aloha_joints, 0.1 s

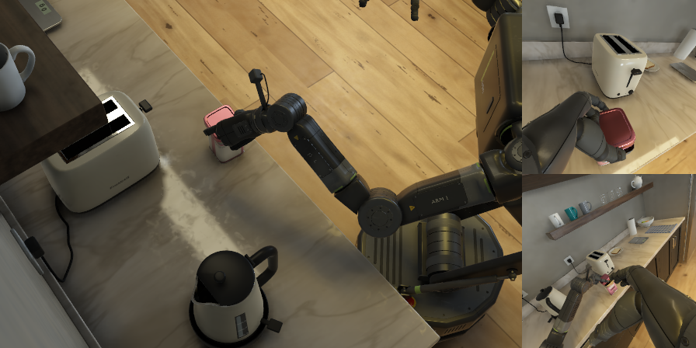R joints 108 48 -49 134 -99 85 -53, 340 -61 417, 23 81 -54, 96 -28 -1, 96, tips 15 -12 123, 21 106 124, 4 106 125, -13 107 122, -28 104 102. L joints 65 17 -42 75 27 -74 91, 695 94 140, 36 -58 -73, -77 -62 12, 52, tips 15 -1 125, 15 -91 126, 6 -45 63, -10 -42 56, -22 -41 51. Torso joints 323. Camera 500 1007 1447, 6 -51 -86, -99 -12 1
[1.129, 0.295, -0.726, 1.314, 0.476, -1.284, 1.589, 0.54, 0.015, -0.001, 0.125, 0.015, -0.091, 0.126, 0.006, -0.045, 0.063, -0.010, -0.042, 0.056, -0.022, -0.041, 0.051, 1.877, 0.845, -0.855, 2.340, -1.728, 1.482, -0.920, 1.00, 0.015, -0.012, 0.123, 0.021, 0.106, 0.124, 0.004, 0.106, 0.125, -0.013, 0.107, 0.122, -0.028, 0.104, 0.102, 0.323]

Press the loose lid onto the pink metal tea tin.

[1.129, 0.297, -0.751, 1.308, 0.480, -1.266, 1.607, 0.38, 0.016, -0.036, 0.122, 0.017, -0.055, 0.122, 0.006, -0.045, 0.063, -0.010, -0.042, 0.057, -0.021, -0.041, 0.052, 1.878, 0.845, -0.854, 2.339, -1.726, 1.482, -0.920, 1.00, 0.015, -0.012, 0.123, 0.021, 0.106, 0.124, 0.004, 0.106, 0.125, -0.013, 0.107, 0.122, -0.028, 0.104, 0.102, 0.322]
